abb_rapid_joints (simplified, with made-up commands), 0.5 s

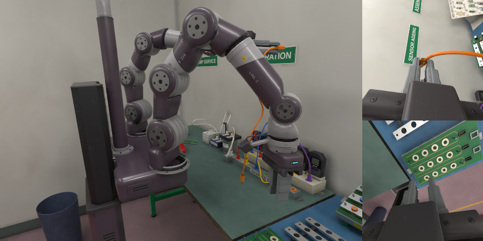R joints 51 7 22 113 0 39 -34, 263 -438 206, 0 1 -100, -29 -96 -1, 23. L joints -47 -5 28 80 -67 -13 -19, 412 -262 575, 50 -85 -13, -15 6 -99, 13. Torso joints 716. Base. Camera -149 -772 533, 39 88 -25, 91 -42 -5
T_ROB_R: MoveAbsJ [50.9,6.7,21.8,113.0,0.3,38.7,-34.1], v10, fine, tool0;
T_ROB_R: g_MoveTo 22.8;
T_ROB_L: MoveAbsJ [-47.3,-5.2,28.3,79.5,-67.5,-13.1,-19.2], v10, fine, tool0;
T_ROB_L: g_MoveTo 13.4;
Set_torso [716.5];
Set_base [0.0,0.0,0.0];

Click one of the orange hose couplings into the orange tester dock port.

T_ROB_L: g_MoveTo 0.1;
Set_base [0.0,-0.1,0.0];
